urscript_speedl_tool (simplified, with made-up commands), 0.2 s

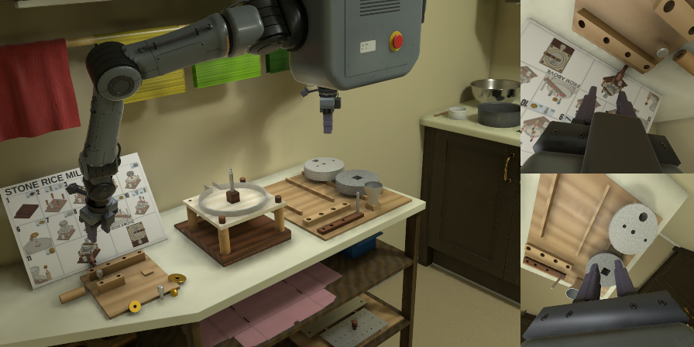R 215 534 1725, -1 100 0, 23 1 97, 28. L -507 651 1237, -29 88 39, -58 16 -80, 38. Base. Camera 776, -2 37 93, 100 6 0

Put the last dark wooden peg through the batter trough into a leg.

right: speedl(in_tool([0.000, 0.000, 0.000, 0.00, 0.00, 0.00]), a=5)
right: rq_move(180)
left: speedl(in_tool([0.008, 0.089, 0.114, 0.04, -0.22, 1.26]), a=5)
left: rq_move(151)
set_base([0.000, 0.000, 0.00])
